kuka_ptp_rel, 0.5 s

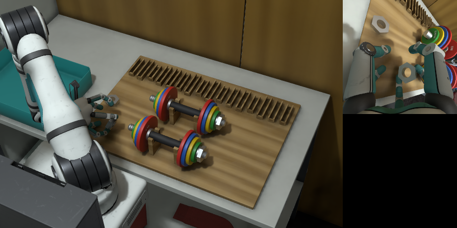R joints -55 48 119 -85 52 -104, 474 243 73, 68 -40 -61, -54 -84 -4, 76, tips 0 -46 147, 43 -14 147, 28 36 147, -30 36 147, -43 -14 146. Torso joints 737. Base. Camera -482 -537 1354, 60 33 -73, 45 -89 -3

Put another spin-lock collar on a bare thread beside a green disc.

PTP_REL {A1 6.09, A2 -2.60, A3 -4.49, A4 24.55, A5 -3.03, A6 -52.71}
GRIP(60.9)
SET_middle({middle_x -0.8, middle_y 1.3, middle_z -0.6})
SET_ring({ring_x 2.5, ring_y 0.8, ring_z 0.0})
